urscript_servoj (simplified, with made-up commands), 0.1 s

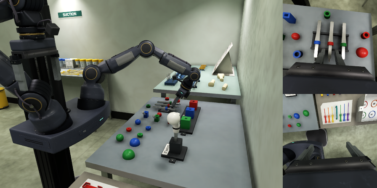R joints -32 -20 -22 101 -27 100 7, 270 -329 1160, 0 0 -100, 0 -100 0, 110. L joints 18 59 -5 53 -23 92 -12, 490 412 841, -52 0 -86, 0 100 0, 32. Torso joints 499. Base. Camera 769 -735 1294, -38 87 -31, 92 39 -4
right: servoj([-0.5513, -0.3414, -0.3822, 1.7637, -0.4768, 1.7477, 0.1201])
right: rq_move(0)
left: servoj([0.3195, 1.0344, -0.0907, 0.9207, -0.4080, 1.6052, -0.2053])
left: rq_move(181)
set_torso([0.499])
set_base([0.000, 0.000, 0.0000])

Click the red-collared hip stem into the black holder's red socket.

left: servoj([0.3291, 1.0594, -0.0913, 0.9166, -0.4069, 1.5823, -0.2046])
left: rq_move(255)
